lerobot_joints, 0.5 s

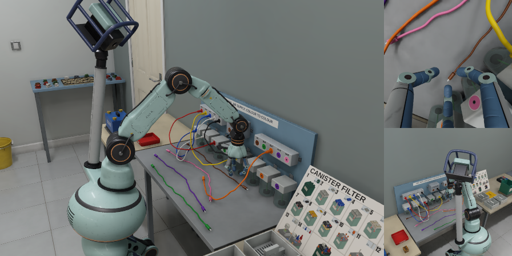R joints 16 28 96 5 47 -25, 476 -142 90, 0 1 -100, 99 10 0, 40, tips 0 -28 146, 24 14 146, -24 14 147. Torso joints 215. Base. Camera -397 -1257 871, 46 81 -37, 87 -49 0
{"j1.pos": 16.3, "j2.pos": 27.6, "j3.pos": 96.5, "j4.pos": 4.6, "j5.pos": 46.6, "j6.pos": -25.1, "grip.pos": 28, "thumb_x.pos": 0.0, "thumb_y.pos": -28.2, "thumb_z.pos": 146.4, "index_x.pos": 24.1, "index_y.pos": 14.2, "index_z.pos": 146.3, "middle_x.pos": -24.0, "middle_y.pos": 14.0, "middle_z.pos": 146.8, "t1.pos": 215.1, "forward.pos": 0.0, "left.pos": 0.0, "turn_left.pos": 0.0}

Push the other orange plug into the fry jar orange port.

{"j1.pos": 16.1, "j2.pos": 36.0, "j3.pos": 89.5, "j4.pos": 4.7, "j5.pos": 45.1, "j6.pos": -20.6, "grip.pos": 28, "thumb_x.pos": 0.0, "thumb_y.pos": -28.7, "thumb_z.pos": 146.4, "index_x.pos": 24.7, "index_y.pos": 13.7, "index_z.pos": 146.2, "middle_x.pos": -24.7, "middle_y.pos": 14.2, "middle_z.pos": 146.2, "t1.pos": 215.1, "forward.pos": 0.0, "left.pos": 0.0, "turn_left.pos": 0.0}
